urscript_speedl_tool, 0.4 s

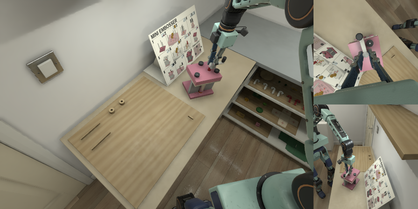R 297 549 621, 1 100 -1, 29 -1 -96, 21. Base. Camera 743, 4 83 56, 100 -4 0

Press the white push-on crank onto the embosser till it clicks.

speedl(in_tool([0.001, 0.000, 0.041, 0.00, 0.00, 0.00]), a=5)
rq_move(255)
set_base([0.000, 0.000, 0.000])
